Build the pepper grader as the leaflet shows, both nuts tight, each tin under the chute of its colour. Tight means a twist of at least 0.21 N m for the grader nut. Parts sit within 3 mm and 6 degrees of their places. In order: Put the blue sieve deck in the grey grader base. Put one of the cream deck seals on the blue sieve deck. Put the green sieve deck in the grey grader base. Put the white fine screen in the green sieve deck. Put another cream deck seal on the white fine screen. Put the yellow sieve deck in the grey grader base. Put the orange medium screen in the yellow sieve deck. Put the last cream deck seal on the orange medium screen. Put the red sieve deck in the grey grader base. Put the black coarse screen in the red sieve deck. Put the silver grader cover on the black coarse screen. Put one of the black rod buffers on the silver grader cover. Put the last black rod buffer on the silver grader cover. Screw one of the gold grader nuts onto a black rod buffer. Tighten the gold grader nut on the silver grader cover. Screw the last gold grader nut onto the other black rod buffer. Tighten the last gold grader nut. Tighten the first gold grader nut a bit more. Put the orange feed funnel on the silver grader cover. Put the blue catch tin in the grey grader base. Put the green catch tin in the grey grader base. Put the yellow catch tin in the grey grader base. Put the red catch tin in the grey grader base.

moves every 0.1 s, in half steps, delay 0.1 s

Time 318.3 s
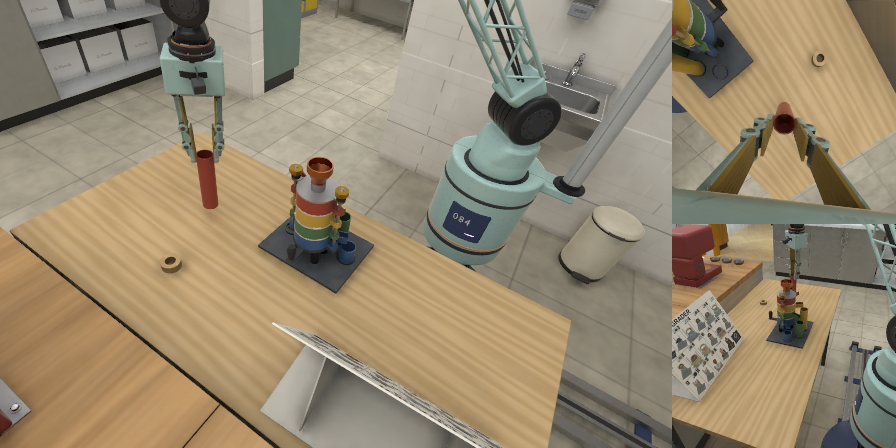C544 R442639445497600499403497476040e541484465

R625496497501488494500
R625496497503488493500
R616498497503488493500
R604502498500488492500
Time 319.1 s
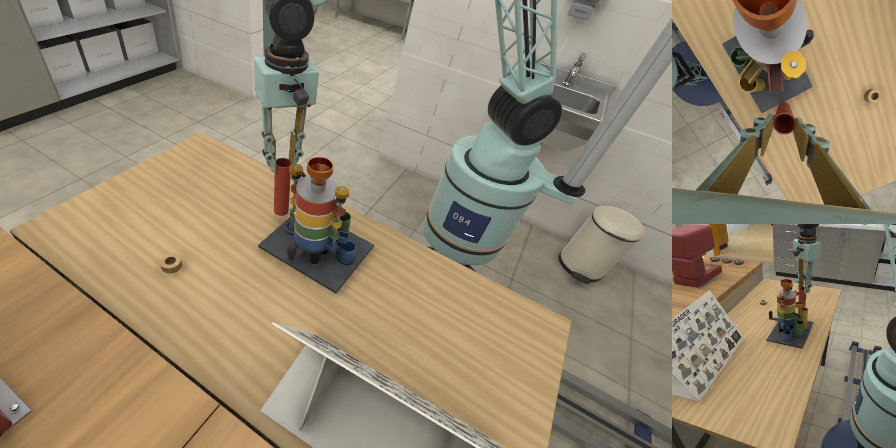C544 R485641445498600500408499461040e563469465

R506514501
R502510500
hold
hold
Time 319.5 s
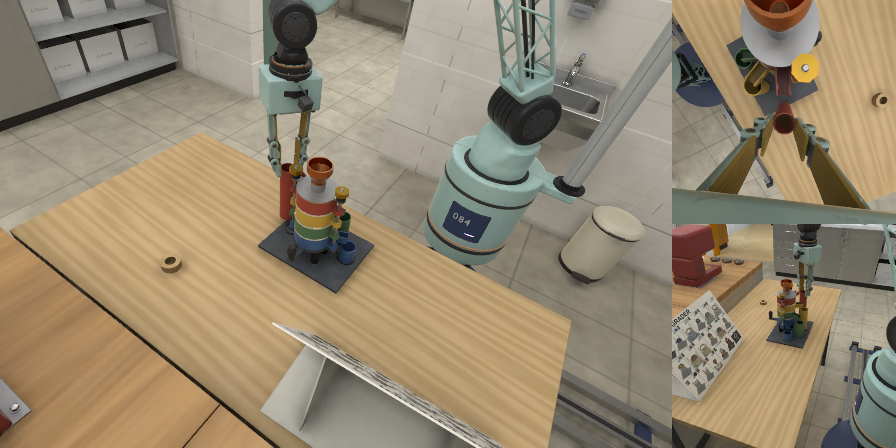C544 R487644445500600500408500460040e562470465

hold
hold
hold
R504502493
R510504483
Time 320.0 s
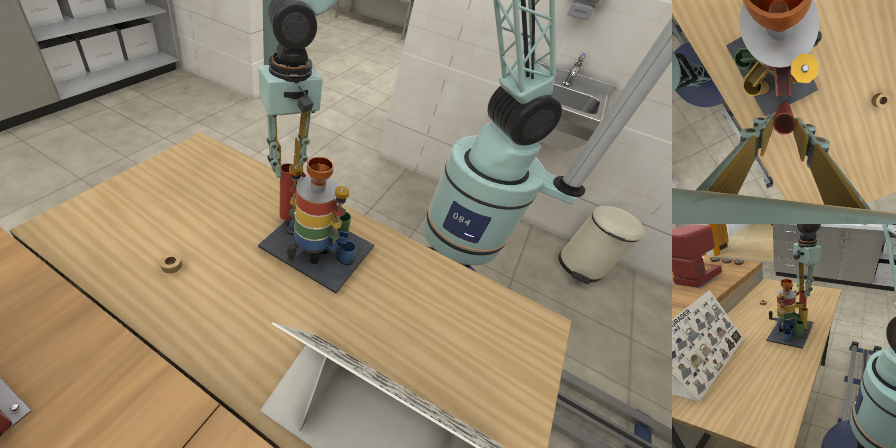C544 R487644444500600499408500460040e562470465

R516504474
R519500469
R519500469
R518502473
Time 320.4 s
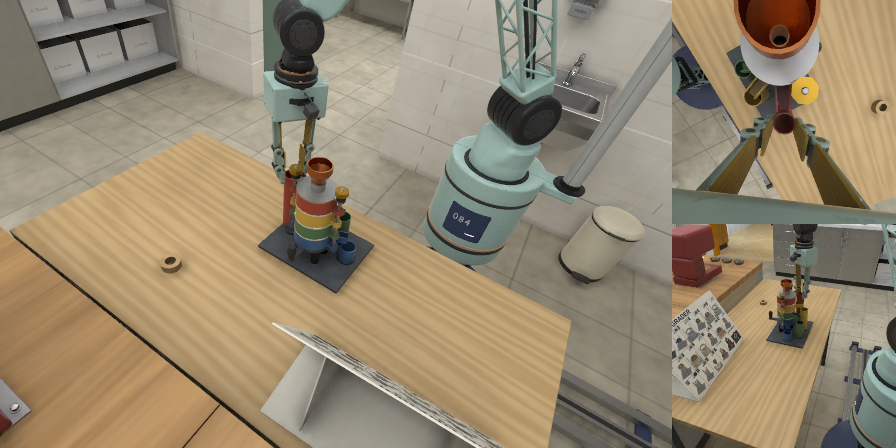C544 R491644438499600500408500460040e564470461

R514506480
R508510490
R501510498
R500508498
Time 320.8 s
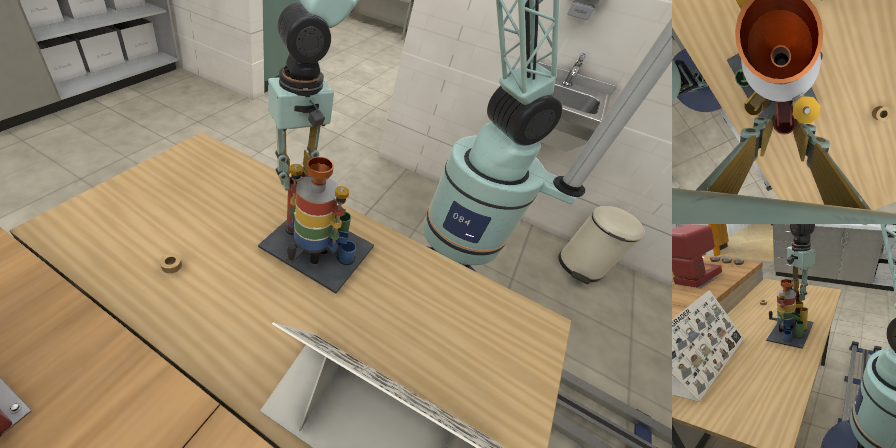C544 R493646435500600500408500460040e563470459

hold
R500502500
hold
hold
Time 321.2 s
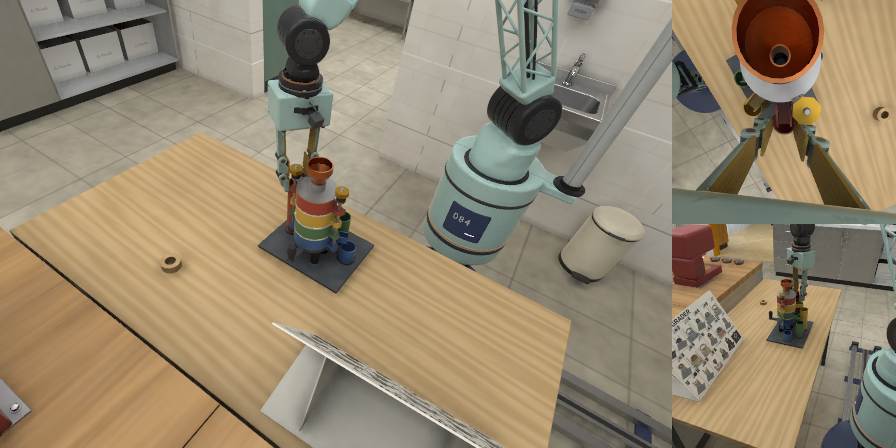C544 R493647435500600499408500460040e563470459

hold
R500502500500500500515
R500502500500500500511
hold
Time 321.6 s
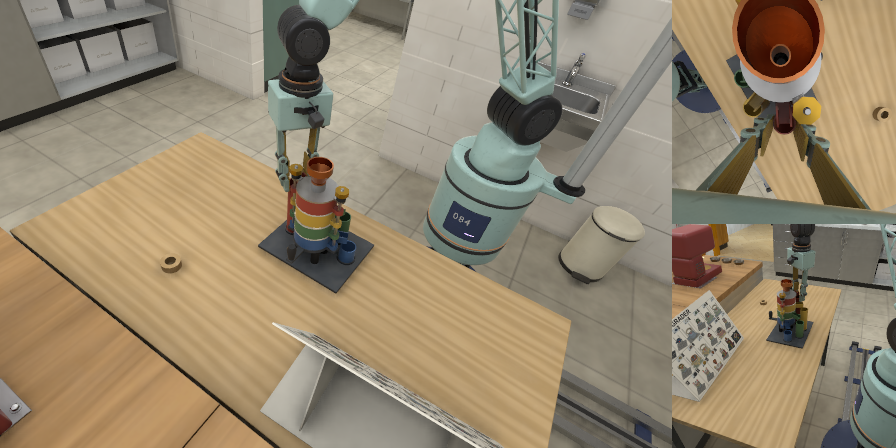C544 R493647435500600499408500460040e563470459

hold
hold
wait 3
R493492512
R485482524
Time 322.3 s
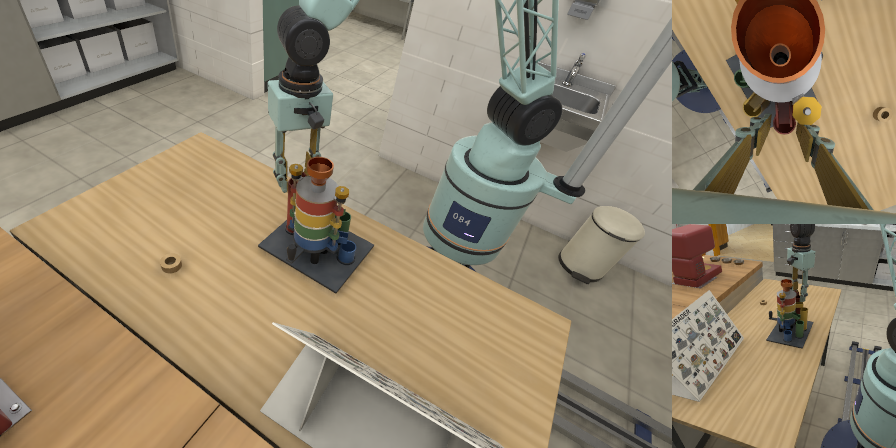C544 R493647435500600500408500460051e563470460

R476462537
R473442541
R475418541
R479400532
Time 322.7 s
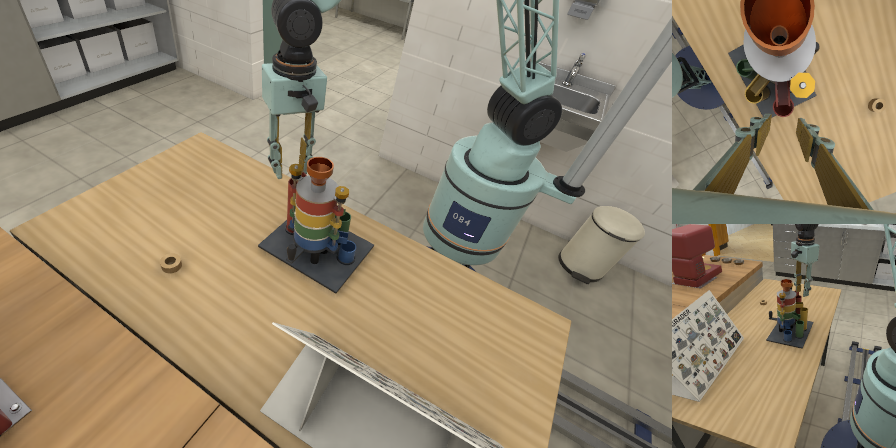C544 R487637443500600499408499460051e568466467

R482396527
R485404524
R490430517
R494456510
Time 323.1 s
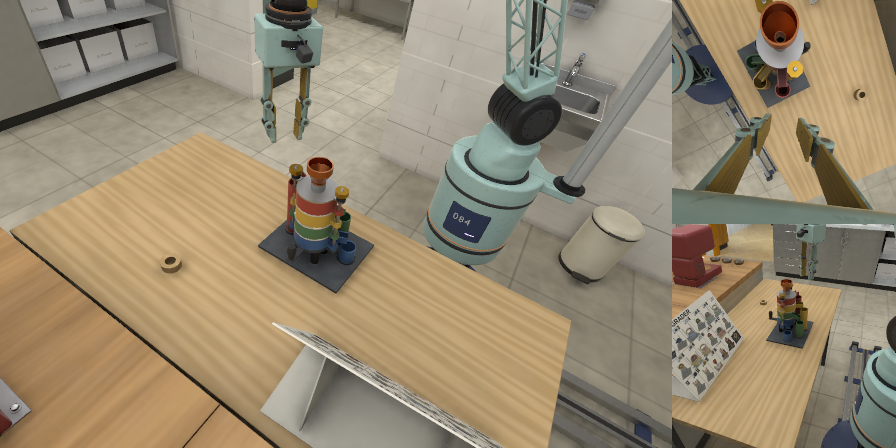C544 R483616449499600499408499460051e578461472

R495482503
hold
hold
hold
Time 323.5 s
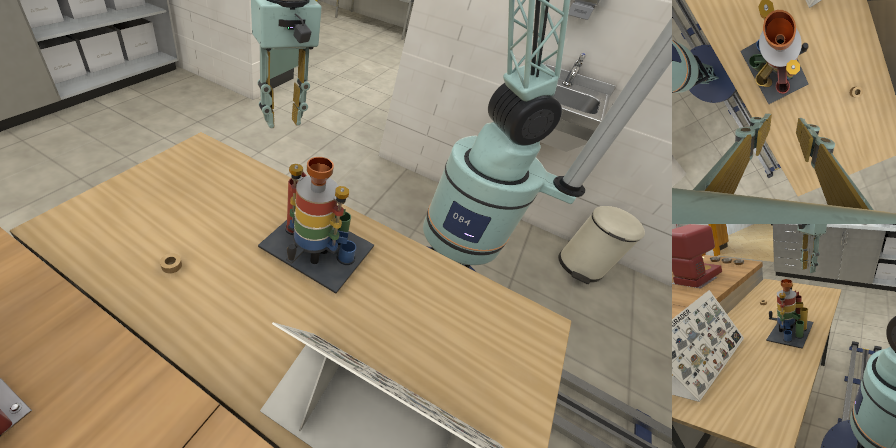C544 R483612450500600499408500460051e578461472

hold
hold
hold
hold
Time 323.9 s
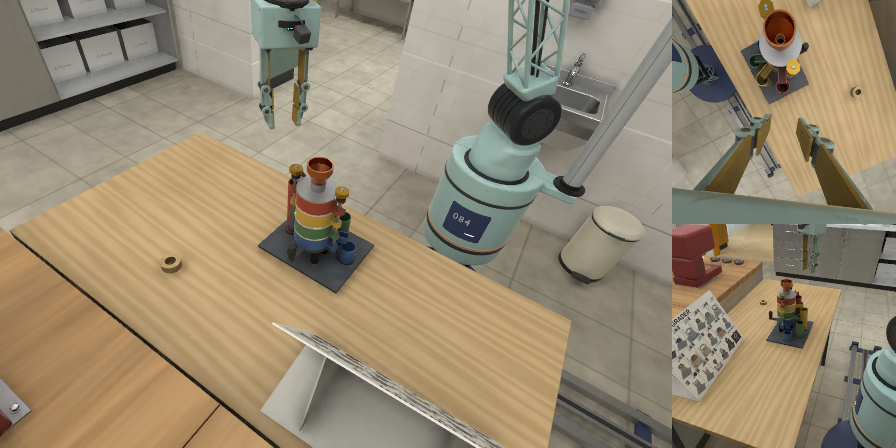C544 R483612450500600500408500460051e578461472

hold
hold
hold
hold
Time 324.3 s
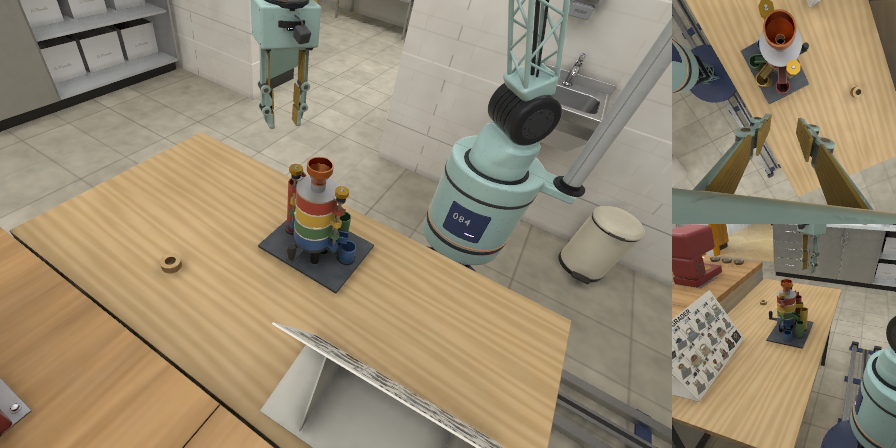C544 R483612450500600500408500460051e578461472

done
